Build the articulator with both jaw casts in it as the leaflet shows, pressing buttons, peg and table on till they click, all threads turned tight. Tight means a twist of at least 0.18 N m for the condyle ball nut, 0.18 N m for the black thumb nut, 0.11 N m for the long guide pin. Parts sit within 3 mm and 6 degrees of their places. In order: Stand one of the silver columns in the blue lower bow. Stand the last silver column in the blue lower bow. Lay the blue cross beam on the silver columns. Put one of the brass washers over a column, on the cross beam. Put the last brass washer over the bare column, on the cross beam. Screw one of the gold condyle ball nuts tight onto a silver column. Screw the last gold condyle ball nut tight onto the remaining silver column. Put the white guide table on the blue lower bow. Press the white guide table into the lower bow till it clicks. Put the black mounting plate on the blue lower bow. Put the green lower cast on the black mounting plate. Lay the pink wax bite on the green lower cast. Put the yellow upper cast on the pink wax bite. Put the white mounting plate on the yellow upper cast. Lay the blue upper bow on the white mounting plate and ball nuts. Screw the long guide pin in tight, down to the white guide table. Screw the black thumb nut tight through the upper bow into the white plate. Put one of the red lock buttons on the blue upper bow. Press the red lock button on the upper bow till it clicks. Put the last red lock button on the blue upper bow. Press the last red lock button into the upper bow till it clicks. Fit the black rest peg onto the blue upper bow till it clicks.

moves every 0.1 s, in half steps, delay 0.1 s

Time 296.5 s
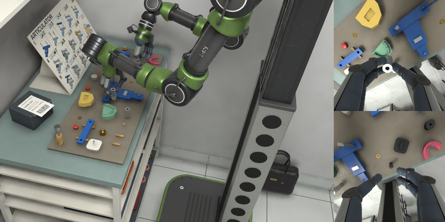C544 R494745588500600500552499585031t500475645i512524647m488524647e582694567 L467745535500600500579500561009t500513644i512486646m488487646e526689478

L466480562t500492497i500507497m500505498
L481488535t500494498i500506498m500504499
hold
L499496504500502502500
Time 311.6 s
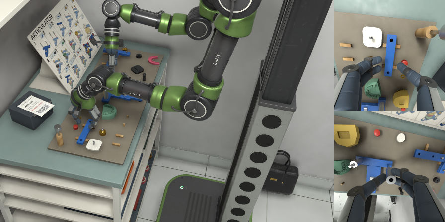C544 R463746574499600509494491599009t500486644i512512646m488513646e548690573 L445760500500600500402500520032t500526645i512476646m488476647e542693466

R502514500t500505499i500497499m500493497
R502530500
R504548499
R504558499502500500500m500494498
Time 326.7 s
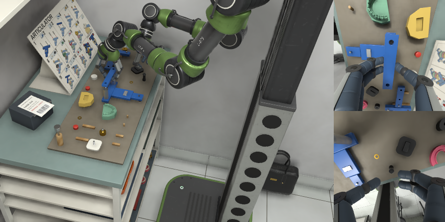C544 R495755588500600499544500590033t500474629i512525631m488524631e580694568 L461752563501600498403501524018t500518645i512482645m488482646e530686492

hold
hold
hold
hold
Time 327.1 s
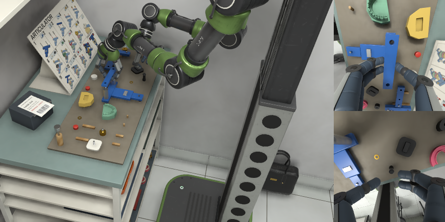C544 R494755588500600499544500590033t500474629i512525631m488524631e580694568 L461752563501600498403502524019t500519645i512482645m488483646e530686492

hold
Lt500488496i500510496m500509497
L501498496500498500500
L501498494500496500500
L500498492500494500500
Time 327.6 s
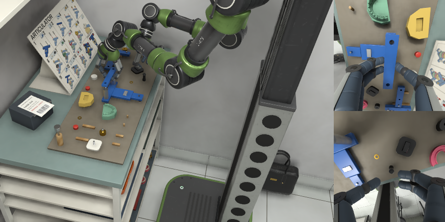C544 R494755588500600499544500590033t500474629i512525631m488524631e580694568 L461752563501600498403502524019t500519645i512483645m488483646e530686492

L501500494
L501504496
L502508498
L502510498
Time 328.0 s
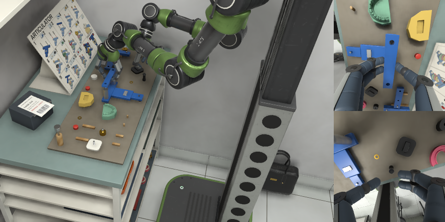C544 R494755588500600499544500590033t500474629i512525631m488524631e580694568 L461752562501600498402502521019t500519645i512483645m488483646e530686491

L502512498
L502512498
L502510498
L502510500
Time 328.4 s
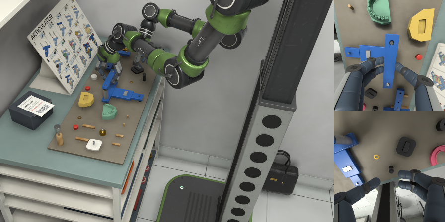C544 R494755588500600499544500590033t500474629i512525631m488524631e580694568 L461755562501600498402502521019t500519645i512483645m488483646e530686492

L502512500
L502512498
L502508498
L502504498
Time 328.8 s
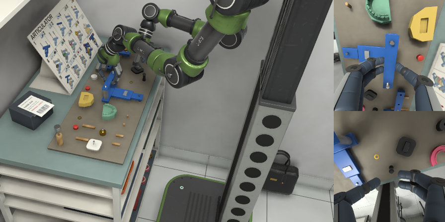C544 R494755588500600499544500590033t500474629i512525631m488524631e580694568 L461756562501600498402502521019t500519645i512483645m488483646e530686492

hold
hold
Lt500489496i500509497m500508498
Lt500495499i500504499m500504499
Lt500501500i500499500m500499500
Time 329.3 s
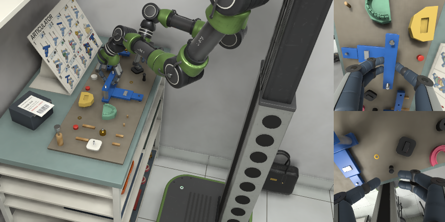C544 R494755588500600499544500590033t500474629i512525631m488524631e580694568 L461757562501600498402502521019t500519645i512483645m488483646e530686492

Lt500502500i500498500m500498500
Lt500503500i500497500m500497500
Lt500504500i500497500m500496500
Lt500507500i500494500m500493500
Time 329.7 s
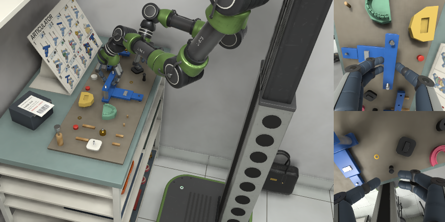C544 R494755588500600499544500590033t500474629i512525631m488524631e580694568 L461757562501600498402502521023t500521645i512480646m488481646e530686492

Li500495501
Li500496501
hold
Li500498500m500499500
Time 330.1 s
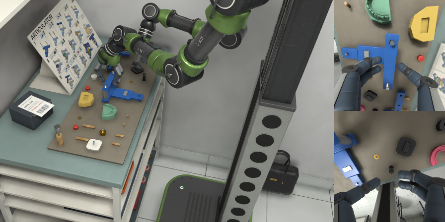C544 R494755588500600499544500590033t500474629i512525631m488524631e580694568 L461757562501600498402502521036t500528645i512474646m488474646e530686492

hold
Rt500501501i500498500m500498500 Li500499500
R491506494t500501500i500498499m500499499 L502486498
R477520486m500499500 L502466498
R459536480t500501499m500499499 L496446491500494500500
R447552472500502500500t500505498i500497499m500497499 L490434480500486500500
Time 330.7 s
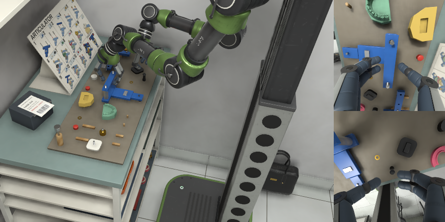C544 R493756588500600499544500590031t500475629i512523630m488523630e579694568 L461755562501600498402502521037t500528645i512473646m488473646e530686492

R445550473t500500501i500500501m500500501 L472438453500472500500
R454538477t500502500i500498500m500498500 L451450420500458502500
R468522484t500499501i500500501m500500501 L430476390500442502500
R483510489502500502500t500503499i500497499m500497499 L417506366500430502500
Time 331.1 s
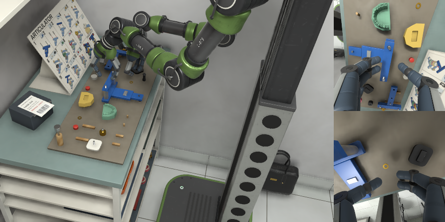C544 R485764584501600499545500589028t500477629i512522631m488522630e572694571 L457746557501600499400501509037t500528645i512473646m488473646e530687489

Rt500501500i500499500m500499500 L413538359500424502500
Rt500500501 L414566363500424502500
Ri500501500 L426582381498434502500
L439588402498446502500
